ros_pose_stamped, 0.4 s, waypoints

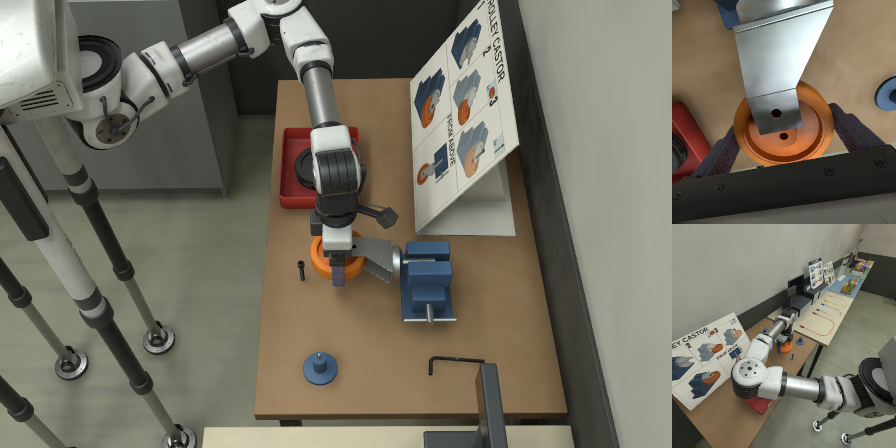R 583 -265 87, -1 0 -100, -26 -97 0, 100. Camera 425 -947 1150, 13 57 -81, 97 -26 -3
pose: {position: {x: 0.5833, y: -0.2654, z: 0.0867}, orientation: {x: 0.991, y: -0.132, z: -0.005, w: 0.002}}
gripper: {position: 0.0996}

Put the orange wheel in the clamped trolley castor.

pose: {position: {x: 0.5920, y: -0.2678, z: 0.0877}, orientation: {x: 0.991, y: -0.130, z: -0.004, w: 0.004}}
gripper: {position: 0.0850}
